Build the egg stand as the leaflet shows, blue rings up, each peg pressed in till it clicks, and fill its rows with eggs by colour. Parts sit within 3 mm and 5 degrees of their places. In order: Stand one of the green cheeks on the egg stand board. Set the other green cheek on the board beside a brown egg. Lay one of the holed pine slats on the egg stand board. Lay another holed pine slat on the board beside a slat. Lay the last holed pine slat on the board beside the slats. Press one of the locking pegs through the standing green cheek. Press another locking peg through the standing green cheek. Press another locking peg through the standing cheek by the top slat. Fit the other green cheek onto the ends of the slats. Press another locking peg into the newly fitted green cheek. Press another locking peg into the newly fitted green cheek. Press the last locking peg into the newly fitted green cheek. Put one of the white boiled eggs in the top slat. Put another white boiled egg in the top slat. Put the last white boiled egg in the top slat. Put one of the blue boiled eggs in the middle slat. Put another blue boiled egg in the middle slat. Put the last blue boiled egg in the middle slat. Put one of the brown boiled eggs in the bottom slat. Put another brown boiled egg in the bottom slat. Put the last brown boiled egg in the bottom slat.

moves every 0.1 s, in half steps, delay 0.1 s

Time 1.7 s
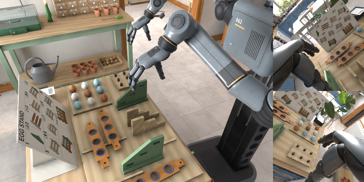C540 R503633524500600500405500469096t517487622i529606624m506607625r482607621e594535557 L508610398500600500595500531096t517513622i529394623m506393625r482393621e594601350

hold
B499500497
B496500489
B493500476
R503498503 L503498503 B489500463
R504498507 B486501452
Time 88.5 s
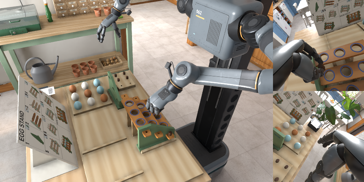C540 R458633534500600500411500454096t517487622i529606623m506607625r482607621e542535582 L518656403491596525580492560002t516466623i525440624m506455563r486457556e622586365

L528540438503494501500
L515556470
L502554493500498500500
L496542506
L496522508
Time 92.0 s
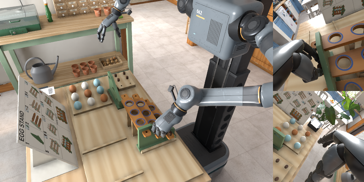C540 R459633534500600500411500454096t517487622i529606623m506607625r482607621e543535582 L523678393492598518577495564000t514465622i525442624m506455563r486457556e623595366

hold
L501514497t506474489
L501510497
L501508497
L501504497
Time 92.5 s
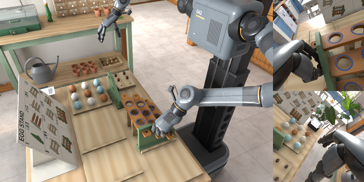C540 R459633534500600500411500454096t517487622i529606623m506607625r482607621e543535582 L523678393492598518577495564000t512464622i525442624m506455563r486457556e623595366

hold
hold
hold
L501502497t507481493i499519492
L501498497t502493498i499507498
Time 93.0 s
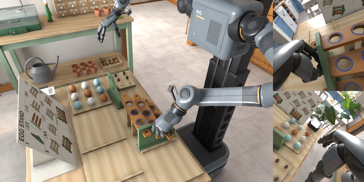C540 R458633534500600500411500454096t517487622i529606623m506607625r482607621e543535582 L523678393492598518577494564000t512464622i525442624m506455563r486457556e623595366

L501496497t500501500i500499500
Lt500501500
L501498496t500502500i500499500
L504494494t500502500i500498500
L510482486t501506500i501495500m500500502r500501502
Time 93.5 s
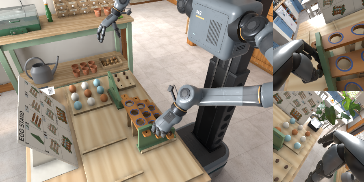C540 R458633534500600500411500454096t517487622i529606623m506607625r482607621e543535582 L523677392493598518577494564003t512467622i525439624m506455563r486457556e623594365

L515466480t503506501i501494500m500501506r500501505
L515442487500504500500t504505501m500502507r500501505
L509428503500506500500i500499501m500501507r500501506
L493442542500512500500t502501501i500500501m500500505r500501505
L476466580497516499500m500499504r500501504
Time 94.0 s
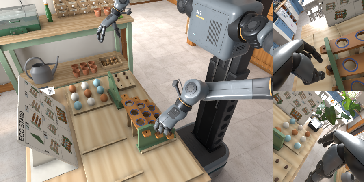C540 R458633534500600500411500454096t517487622i529606623m506607625r482607621e543535582 L526666390493598518578494562012t515473623i525433625m506457571r487459562e629585366

L465486598497518499500e443534494
L462494601499520498500t501500500r500500501e432540498
L465498603500520500500r500500501e427540501
L467500602500520500500
L467500602500520500500
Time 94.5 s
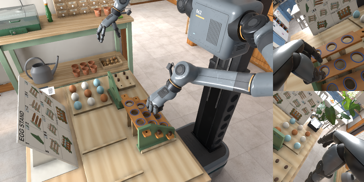C540 R458633534500600500411500454096t517487622i529606623m506607625r482607621e543535582 L518661414496598518587494548013t517474624i525434625m506456575r487460566e615592365

L465498603500520500500
L465500603498520501500e416536526
L464500601498520501500e412528534
L464500601500520500500e414524539
L467500602500520500500e418522544
